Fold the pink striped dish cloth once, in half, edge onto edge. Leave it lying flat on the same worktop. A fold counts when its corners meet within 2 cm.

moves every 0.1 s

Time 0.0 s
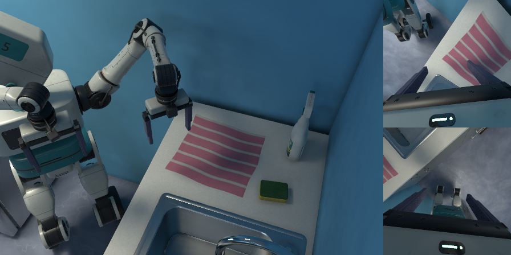C550 R405732415500600500410500457128e334684428 L483749455500600500590500543128e464697526

L500500500500500500460
L500506499500501500460
L499515498500501500460
L499527497500502500500
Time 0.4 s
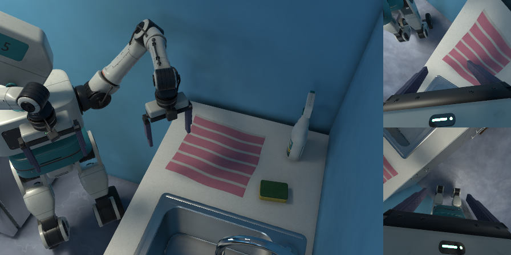C550 R405732415500600500410500457128e334684428 L483752455500600500591500542128e465698527

L499537495500503500500
L498543494500503500460
L498545495500503500460
L499544496499503500460
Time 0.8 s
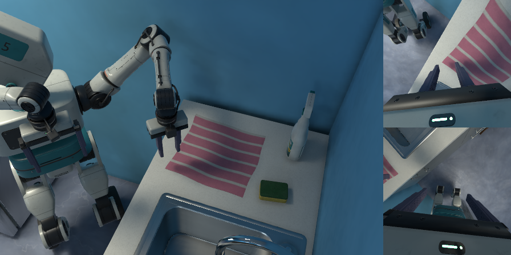C550 R405732415500600500410500457128e334684428 L482773453500600501593499538040e470703526

L499544496499502500476
L499537497e507508496
L499527499500501500500
L500514500
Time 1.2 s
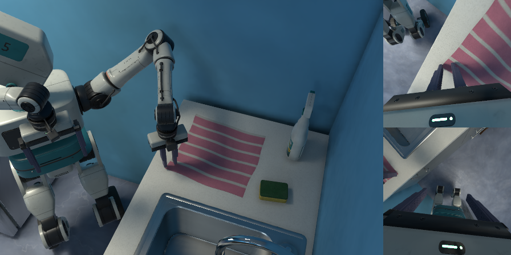C550 R405732415500600500410500457128e334684428 L482787452500600500593499536027e474707525

L500505500
hold
hold
L500501500
L500503500
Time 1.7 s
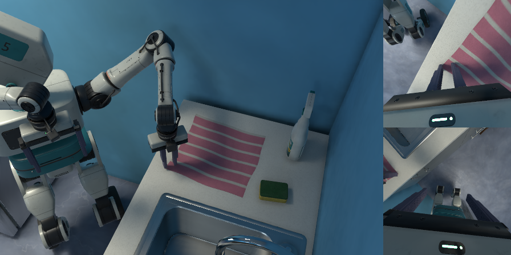C550 R405732415500600500410500457128e334684428 L482788452500600500593500536027e474708525

L500506499500500501500
L501507499
L501507500
L500505500
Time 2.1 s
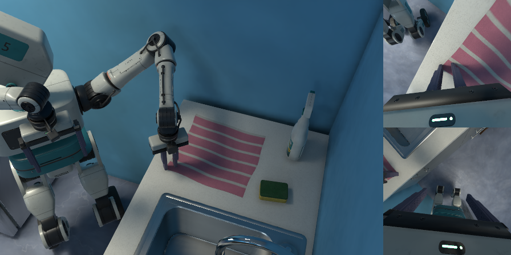C550 R405732415500600500410500457128e334684428 L482791451500600500593500536027e475709525

L500504500
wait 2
L500504501500500500490
L502504501
L504503502500500500490
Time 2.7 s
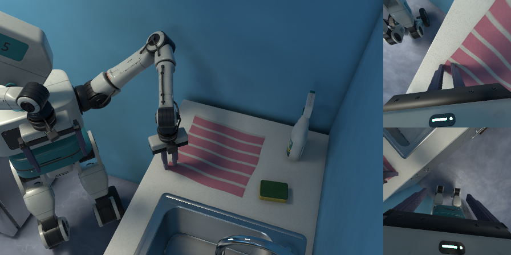C550 R405732415500600500410500457128e334684428 L483791451500600500593500536017e475709525

L505503503500500500492
L506503503500499500492
L505503503501499500495
L505503502
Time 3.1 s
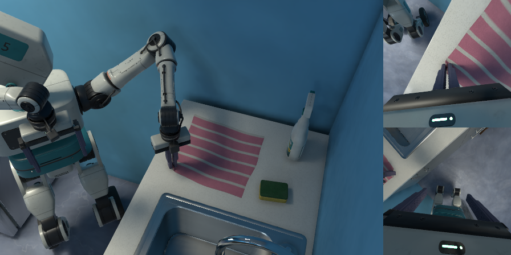C550 R405732415500600500410500457128e334684428 L485791452500600500593500536008e475710526

hold
L502504501
hold
hold
L500504501
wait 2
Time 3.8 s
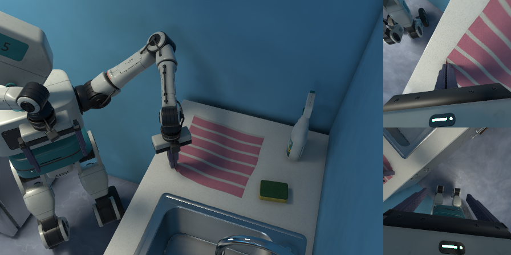C550 R405732415500600500410500457128e334684428 L485791452500600500593500537003e475710526

L504497502500504501500
L509493505501508501500
L515489507501511500500
L521488509501512499500
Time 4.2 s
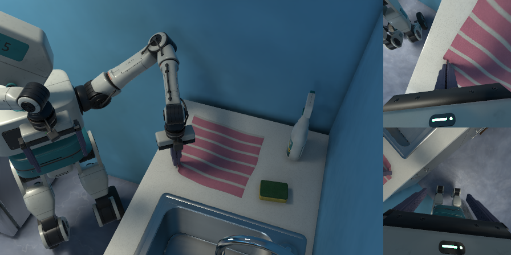C550 R405732415500600500410500457128e334684428 L489788454500600501596500526003e476711527

L529491511502513499500
L537495513503515499500
L542497515504516499500
L545498517504515499500
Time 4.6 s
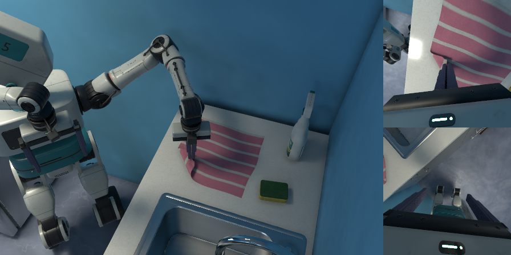C550 R405732415500600500410500457128e334684428 L504785460500600504600499505003e478715527

L547499518503515498500
L547501518503516497500
L546503517502516496500
L546503515502516495500
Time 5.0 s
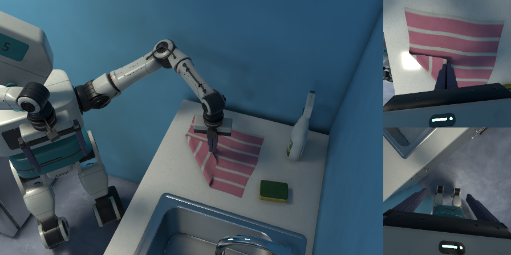C550 R405732415500600500410500457128e334684428 L525785468504600508598497482003e480718525

L546504509501516495500
L546504502500517494500
L546503491499517494500
L544502481499516494500
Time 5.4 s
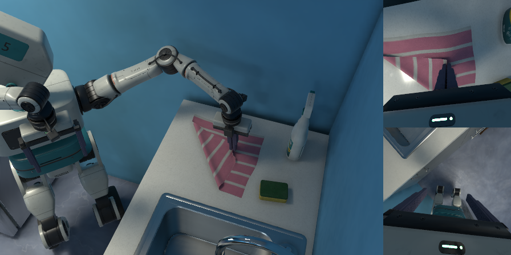C550 R405732415500600500410500457128e334684428 L545787469513599506590491458003e483720518

L538502471499516494500
L530501462498516495500
L518498455498516497500
L505496451498516499500
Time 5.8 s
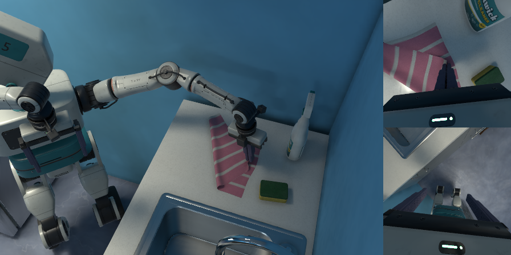C550 R405732415500600500410500457128e334684428 L557787457518598502579486441003e484723498

L491494451498516500500
L481491456498516500500
L477488464498515500500
L477487471498514501500
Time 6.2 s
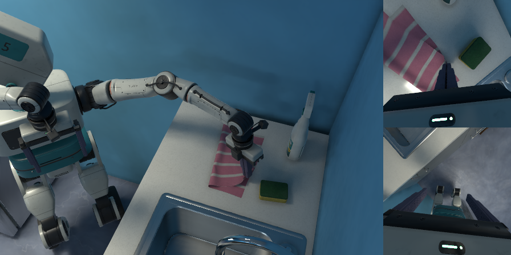C550 R405732415500600500410500457128e334684428 L552784437518598495563485424003e482722488

L481492478499513501500
L487499484500512500500
L493508488501511500500
L497515491501511500500
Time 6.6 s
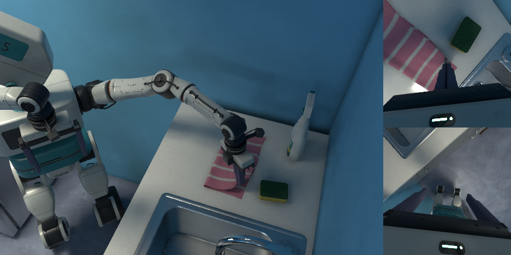C550 R405732415500600500410500457128e334684428 L545782428516598491545485412003e481721487

L499516493501510499500
L500512495500508499500
L500507498500505500500
hold
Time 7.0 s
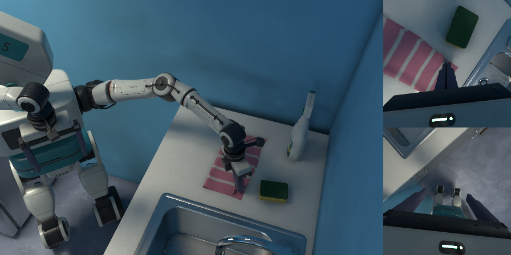C550 R405732415500600500410500457128e334684428 L544788425516598490534485407003e482723486

hold
hold
L500500500500500500538
hold
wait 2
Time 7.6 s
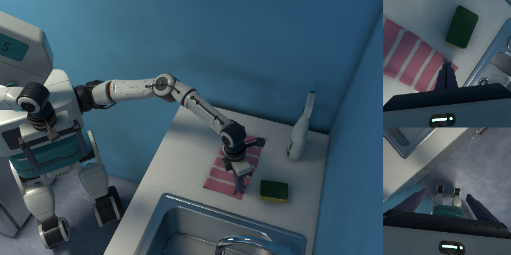C550 R405732415500600500410500457128e334684428 L545788426516598490534485407003e482724486

hold
hold
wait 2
L501499500
L501498499
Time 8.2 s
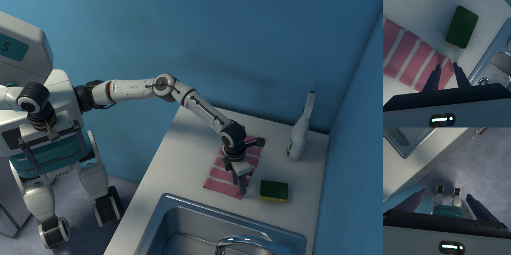C550 R405732415500600500410500457128e334684428 L545788426516598490534485407041e482724486

L502499496500500499496
L504500491
L506501487499500498490
L507501484498500497500
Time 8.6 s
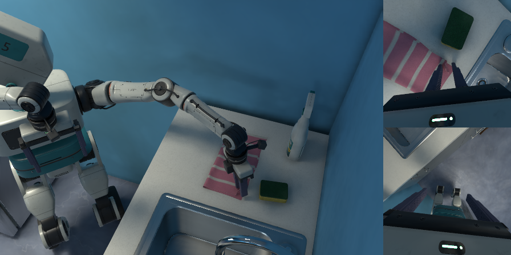C550 R405732415500600500410500457128e334684428 L546788423517598490534485407030e481725482

L506500483498500497496
L505500484498500497500
L504500487
L503500492499500499500
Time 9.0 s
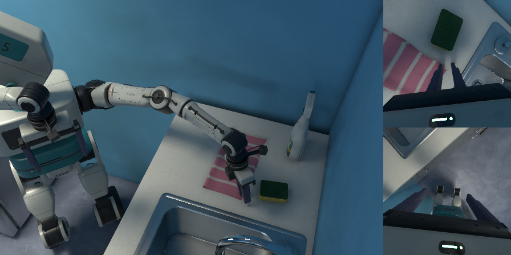C550 R405732415500600500410500457128e334684428 L548788416521597487533481408027e479728475

L502502496
L501504499
L500505500
hold
